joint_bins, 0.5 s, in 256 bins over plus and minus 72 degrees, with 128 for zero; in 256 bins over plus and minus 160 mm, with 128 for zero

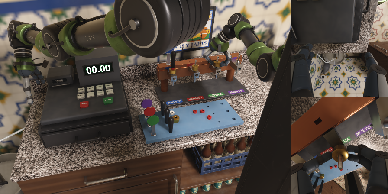R joints 8 32 70 37 -88 112, 680 -237 1075, -1 -1 -100, -45 -89 2, 32, tips 0 -24 128, 12 25 131, -12 25 130. L joints 35 63 24 -28 -116 -48, 580 627 1149, 0 0 -100, -99 12 0, 126, tips 0 75 145, 12 -74 147, -12 -74 147. Torso joints 825. Base. Camera -289 327 1687, 79 -15 -60, -21 -98 -4

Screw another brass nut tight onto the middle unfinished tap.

127 139 110 126 105 88 22 128 133 126 128 123 126 128 122 126 128 127 130 128 127 127 255 128 128 128 128 128 128 128 128 128 128 128 128 128
